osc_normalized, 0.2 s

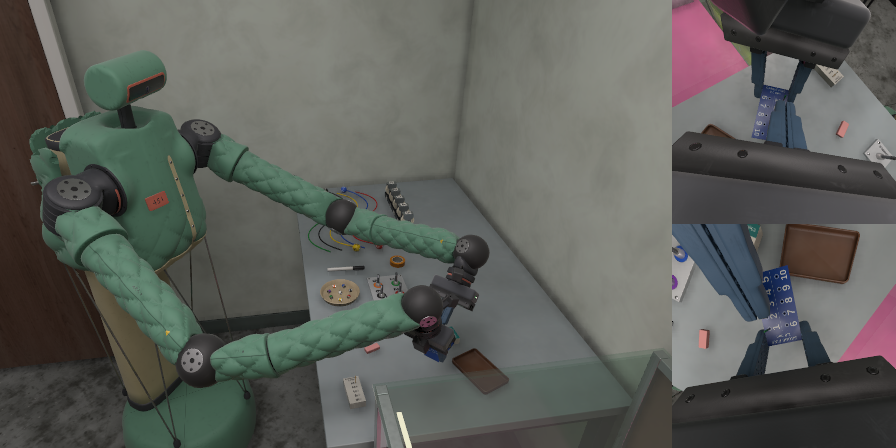R 1004 -46 121, 8 35 -93, 98 -22 1, 40. L 999 -3 160, -15 -69 -71, -98 22 0, 0. Camera 1194 -897 988, -40 76 -51, 89 45 -3

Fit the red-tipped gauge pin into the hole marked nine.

[0.002, -0.001, 0.001, 0.000, 0.000, 0.000, 0.46, 0.003, 0.001, 0.025, 0.000, 0.000, 0.000, 1.00]
